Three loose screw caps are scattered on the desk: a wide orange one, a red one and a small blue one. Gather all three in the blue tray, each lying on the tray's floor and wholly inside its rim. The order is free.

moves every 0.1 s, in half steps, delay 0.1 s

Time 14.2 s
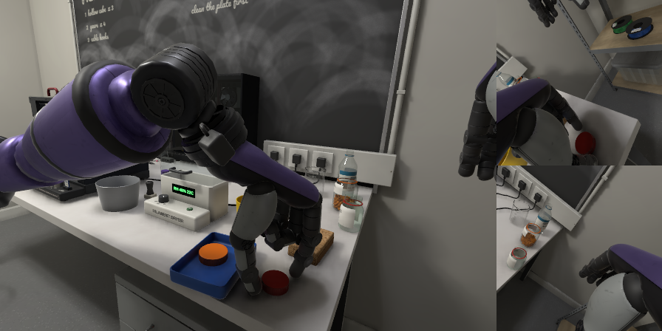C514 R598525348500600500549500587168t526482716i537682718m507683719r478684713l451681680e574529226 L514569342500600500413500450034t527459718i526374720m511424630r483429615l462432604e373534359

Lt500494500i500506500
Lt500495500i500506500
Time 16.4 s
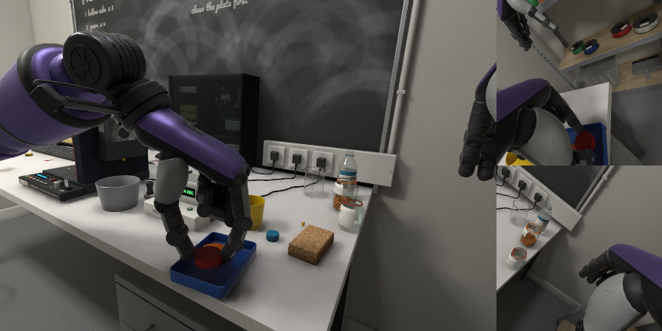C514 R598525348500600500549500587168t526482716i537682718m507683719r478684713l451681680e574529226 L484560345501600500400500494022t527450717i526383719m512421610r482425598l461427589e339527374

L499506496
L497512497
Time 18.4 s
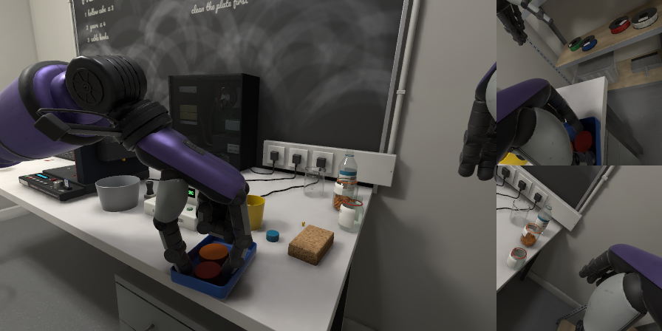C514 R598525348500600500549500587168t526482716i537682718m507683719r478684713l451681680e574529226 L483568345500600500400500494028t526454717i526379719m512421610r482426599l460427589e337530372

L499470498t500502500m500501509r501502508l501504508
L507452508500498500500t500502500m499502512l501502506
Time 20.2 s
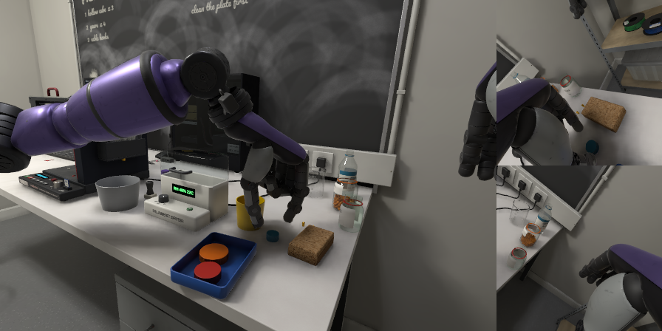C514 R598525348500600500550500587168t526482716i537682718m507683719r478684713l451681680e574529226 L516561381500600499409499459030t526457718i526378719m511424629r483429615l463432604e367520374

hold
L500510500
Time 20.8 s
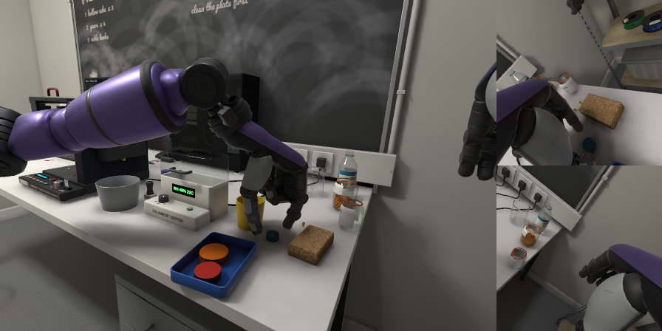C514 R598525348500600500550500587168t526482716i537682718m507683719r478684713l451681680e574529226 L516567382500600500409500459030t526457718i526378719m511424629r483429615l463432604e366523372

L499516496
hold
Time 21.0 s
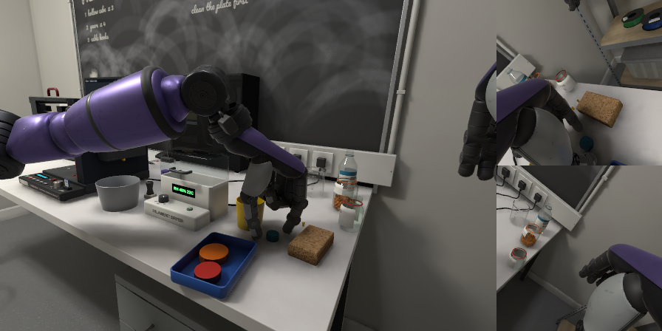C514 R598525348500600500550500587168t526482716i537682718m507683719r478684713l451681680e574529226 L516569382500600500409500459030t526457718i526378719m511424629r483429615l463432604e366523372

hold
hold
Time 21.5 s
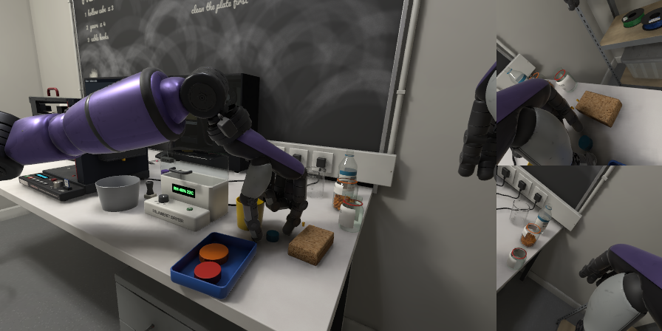C514 R598525348500600500549500587168t526482716i537682718m507683719r478684713l451681680e574529226 L516569382500600500409500459030t526457718i526378719m511424629r483429615l463432604e366524372

Lt500494500i500505500
Lt500495500i500505500
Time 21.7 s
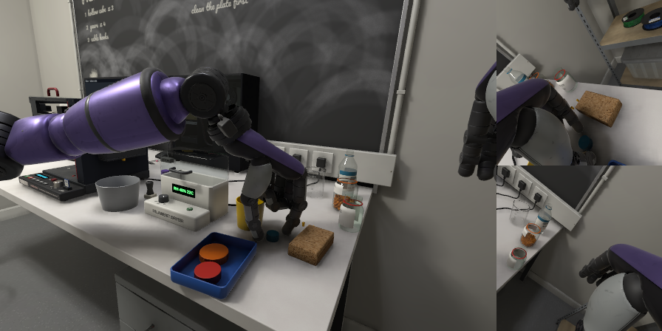C514 R598525348500600500549500587168t526482716i537682718m507683719r478684713l451681680e574529226 L516569382500600500409500459024t527452718i527381719m511424629r483429615l463432604e366524372

Lt500495500i500505500
Lt500495500i500505500
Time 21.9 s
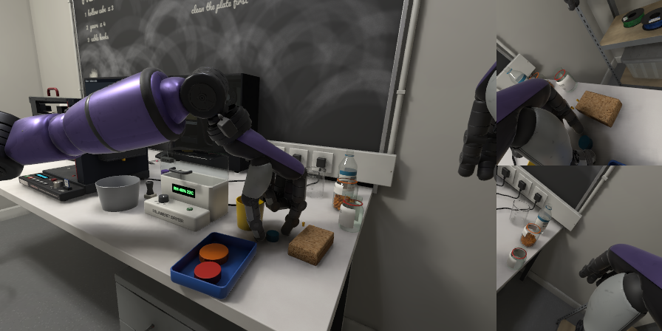C514 R598525348500600500549500587168t526482716i537682718m507683719r478684713l451681680e574529226 L516569382500600500409500459021t526450718i527383720m511424629r483429615l463432604e366524372

Lt500495500i500505500
Lt500495500i500505500
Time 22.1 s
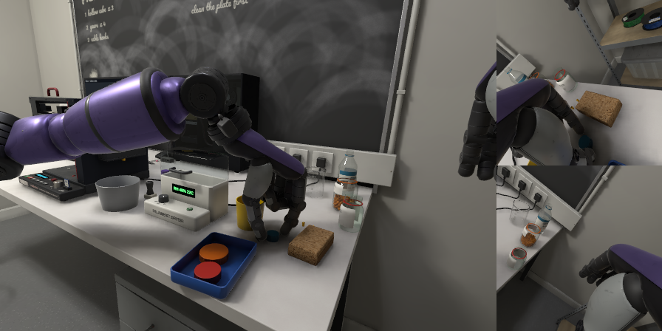C514 R598525348500600500549500587168t526482716i537682718m507683719r478684713l451681680e574529226 L516569382500600500409500459015t527446718i527387720m511424629r483429615l463432604e366524372

Lt500495500i500506500
Lt500495500i500506500
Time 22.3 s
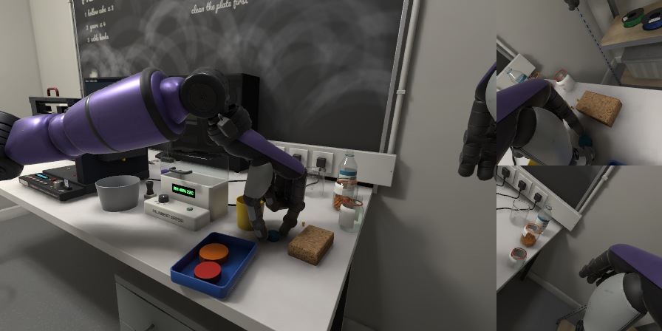C514 R598525348500600500549500587168t526482716i537682718m507683719r478684713l451681680e574529226 L516569382500600500409500459011t527444718i527389720m511424629r483429615l463432604e366524372

Lt500497499i500503499
Lt500493497i501507497m500500496r500500496l501499496
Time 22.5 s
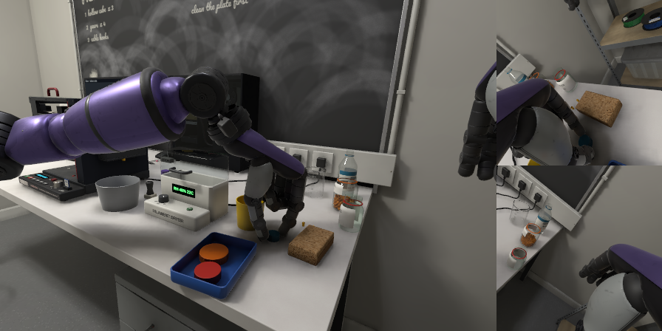C514 R598525348500600500549500587168t526482716i537682718m507683719r478684713l451681680e574529226 L516569382500600500409500459009t527443718i527391720m511424629r483429615l463432604e366524372

Lt501488496i502511496m500501494r500500495
Lm500501494r500500495l501499495
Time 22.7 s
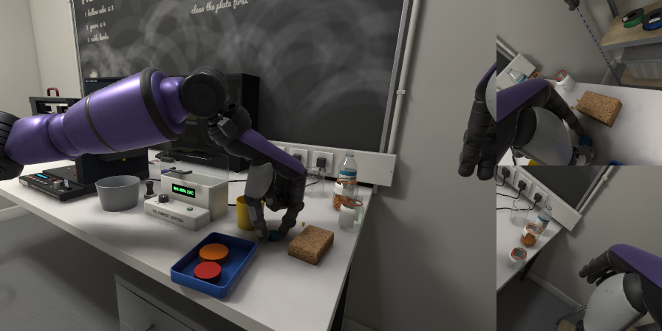C514 R598525348500600500549500587168t526482716i537682718m507683719r478684713l451681680e574529226 L516569382500600500409500459009t527443718i527391719m511423629r483429614l463432603e366524372

L499496498t501488497i501511497m500500494r500500495l501499496
L499480498m500500494r500499495l501499496e509486507
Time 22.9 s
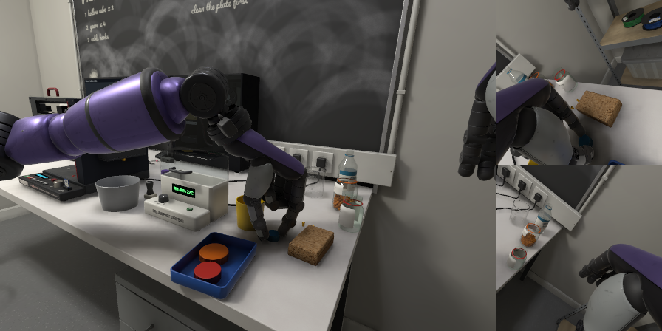C514 R598525348500600500549500587168t526482716i537682718m507683719r478684713l451681680e574529226 L516569382500600500409500459008t527442717i528392719m511424624r483429611l463431600e366524372

L497460497500496500500m500500495r500499495l501499496
L488440485500484500500m500500495r499499495l500499496
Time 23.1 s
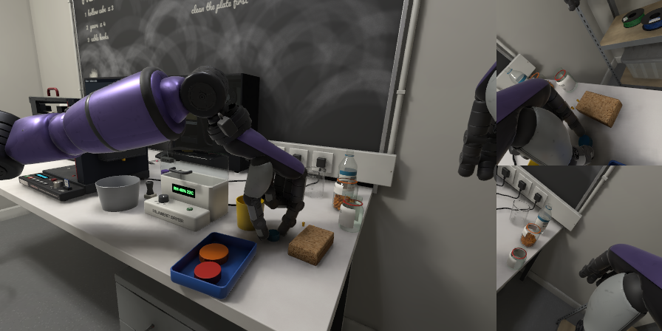C514 R598525348500600500549500587168t526482716i537682718m507683719r478684713l451681680e574529226 L516567382500600500409500458008t527442718i527392719m512424619r483429607l463430596e366522373

L477438468501470502500m500500495r499499495l500499496
L466452453501460502500m500500495r499499495l500499496
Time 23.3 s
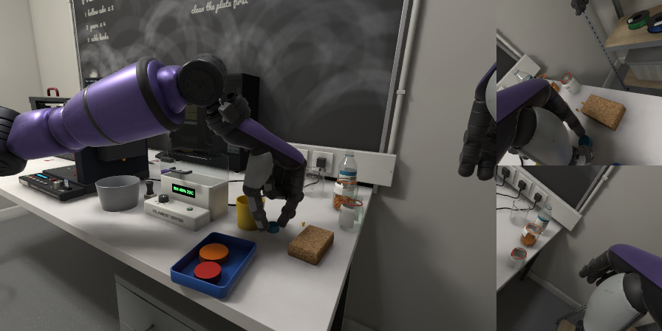C514 R598525348500600500549500587168t526482716i537682718m507683719r478684713l451681680e574529226 L514560380502600499413501451008t527442718i527392719m512424616r483428603l463429594e367522372

L457474440500456504500m500499495l500499497
L453492435500454506500r500498497l500499497
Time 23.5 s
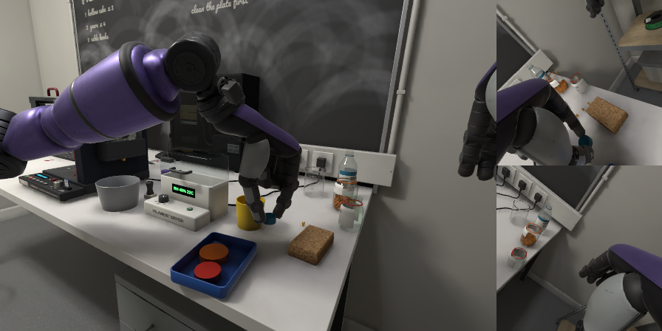C514 R598525348500600500549500587168t526482716i537682718m507683719r478684713l451681680e574529226 L511555376503600500420502440008t527442718i527392719m512424614r483428601l462428592e367524371

L453500435501454508500m499498497l500499498e540520465
L453512437499456509500r500497499e544520463
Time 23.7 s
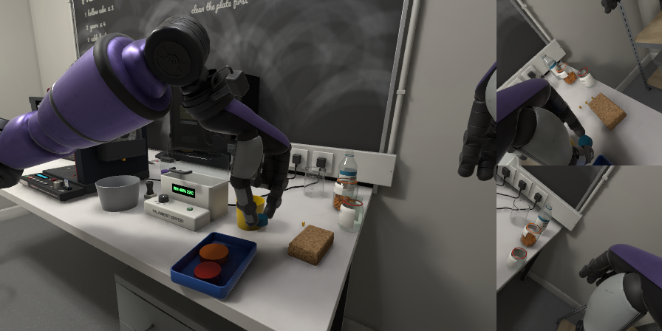C514 R598525348500600499549501587168t526482716i537682718m507683719r478684713l451681680e574529226 L505554368504600500435503424009t527442718i527392719m512422611r483427599l462427589e369529365

L458520442499460509500e542522460
L470528456498472512500
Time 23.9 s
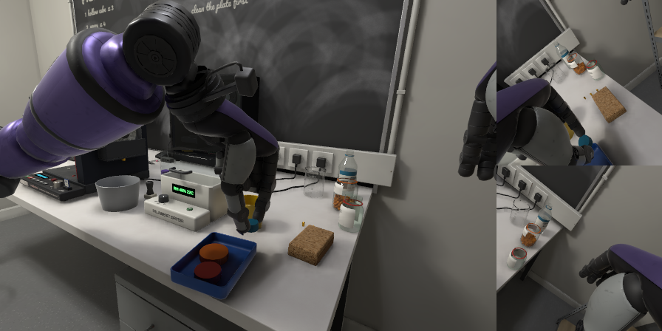C514 R598525348500600500549500587168t526482716i537682718m507683719r478684713l451681680e574529226 L501555363505600500446503416009t527442718i527392719m511421609r483426598l461427589e371531363

L483526474498482512500
L494518490
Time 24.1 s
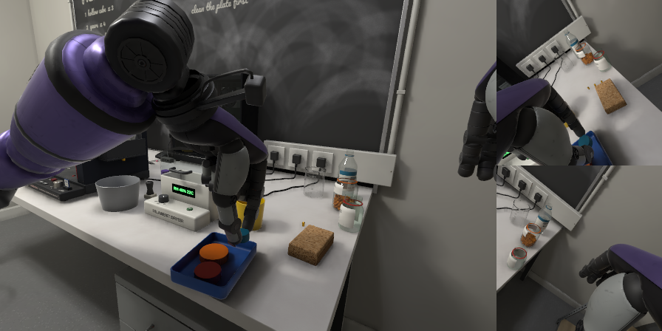C514 R598525348500600500549500587168t526482716i537682718m507683719r478684713l451681680e574529226 L497559358503600501458502409009t527442718i527392719m511421609r483425598l461427589e374535357

hold
hold
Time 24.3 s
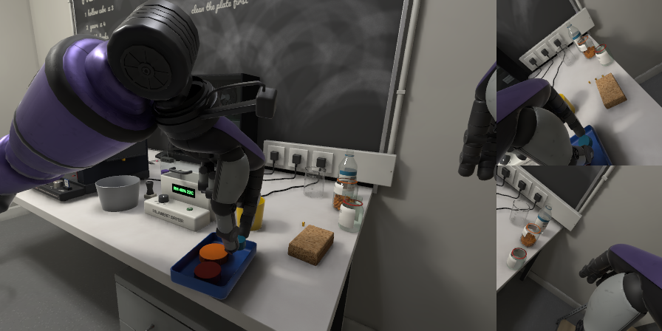C514 R598525348500600500550500587168t526482716i537682718m507683719r478684713l451681680e574529226 L496560357502600500460501408009t527442718i527392719m511421609r483425598l461427589e374535357

hold
L497504499
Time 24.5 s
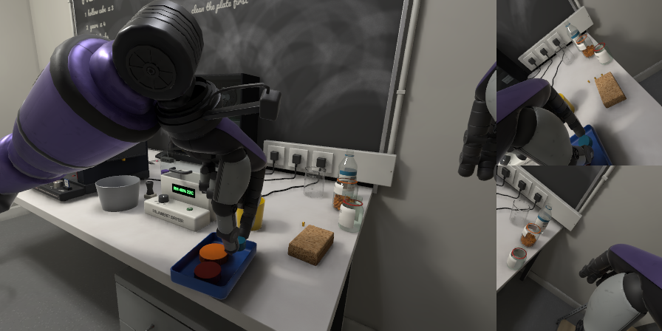C514 R598525348500600500550500587168t526482716i537682718m507683719r478684713l451681680e574529226 L496560357500600500460500408009t527442718i527392719m511421609r483425598l461427589e375535357

L497512499
L497520499
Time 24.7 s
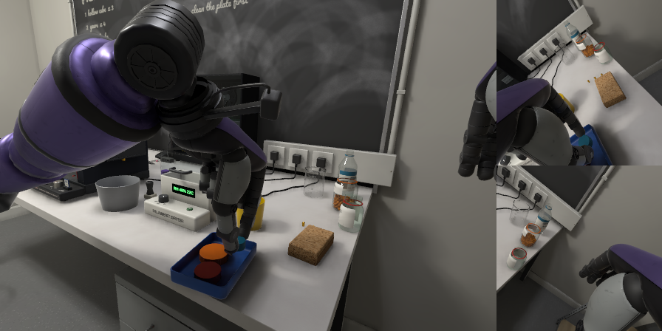C514 R598525348500600500550500587168t526482716i537682718m507683719r478684713l451681680e574529226 L496561357500600500460500408009t527442718i527392719m511421609r483425598l461427589e375535357

L499524498
L499522498
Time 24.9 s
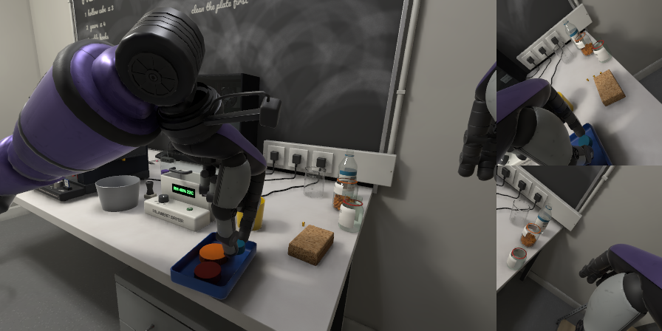C514 R598525348500600500549500587168t526482716i537682718m507683719r478684713l451681680e574529226 L496563357499600500460500408009t527442718i527392719m511421609r483425598l461427589e374536356

L499518496
L499514496
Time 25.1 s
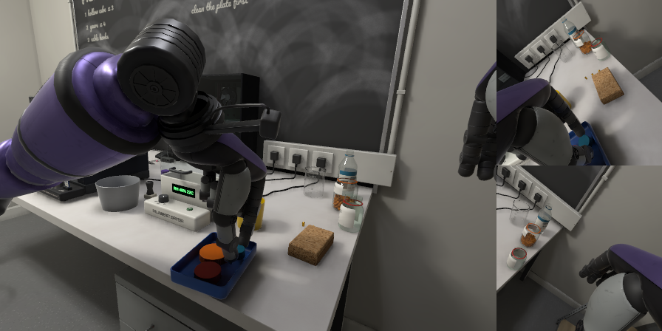C514 R598525348500600500549500587168t526482716i537682718m507683719r478684713l451681680e574529226 L496566357499600500460499408009t527442718i527392719m511421609r483425598l461427589e374537356

L499508498
L499502498
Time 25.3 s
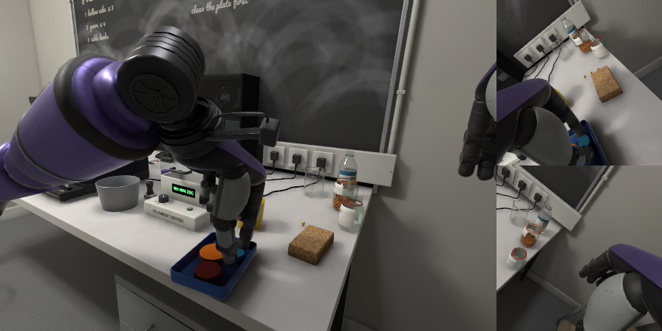C514 R598525348500600500549500587168t526482716i537682718m507683719r478684713l451681680e574529226 L496567357499600500460500408009t527442718i527392719m511421609r483425598l461427589e373538355

hold
L499498498
